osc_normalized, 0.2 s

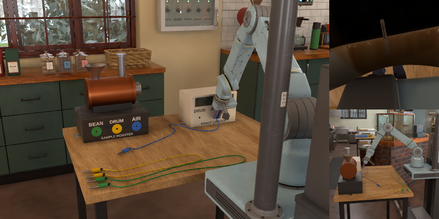R 655 -101 853, 45 0 -89, 0 -100 0, 12. Camera -625 671 1344, 88 -36 -30, -38 -93 0

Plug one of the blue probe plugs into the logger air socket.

[0.000, 0.001, 0.000, 0.000, 0.000, 0.000, 0.37]
